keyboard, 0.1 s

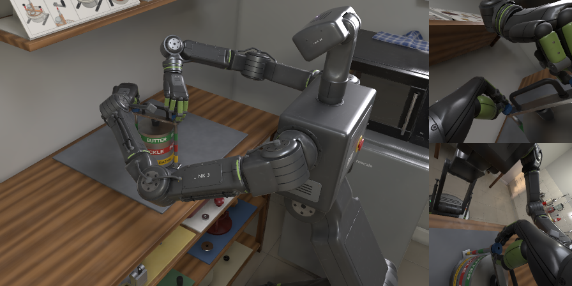R -92 714 1207, -16 98 -7, 37 0 -93, 23, tips 15 28 125, 24 64 126, 6 67 125, -10 40 66, -22 39 60. L -236 708 1257, 2 81 58, -2 58 -81, 0, tips 15 -47 122, 25 -50 126, 6 -51 126, -10 -41 62, -21 -40 56. Base. Camera 933, 3 56 83, 100 -5 0

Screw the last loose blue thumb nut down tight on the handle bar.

R> r1 w1 e12 x11 thumb 0 7 -2 index -1 -4 -2 middle 0 -3 -1 ring 0 0 -1 little 1 0 -1
